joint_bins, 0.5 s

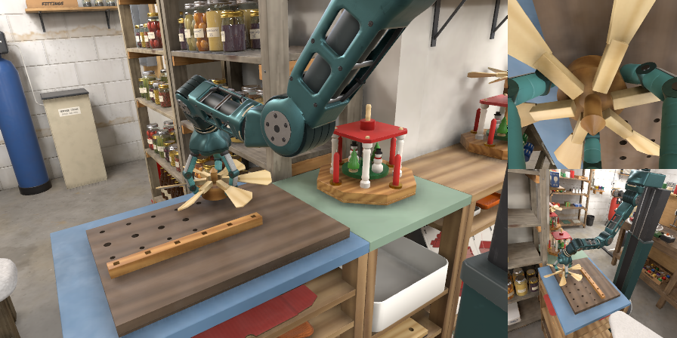R joints -23 29 72 -31 -74 -130, 571 146 861, 1 0 -100, -89 45 -1, 64, tips 0 -40 152, 35 20 152, -35 20 152. Torso joints 722. Base. Camera -216 317 1213, 88 -30 -36, -35 -94 -6

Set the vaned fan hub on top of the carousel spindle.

158 104 216 133 75 93 86 128 128 128 128 128 128 128 128 128 128 128 128 128
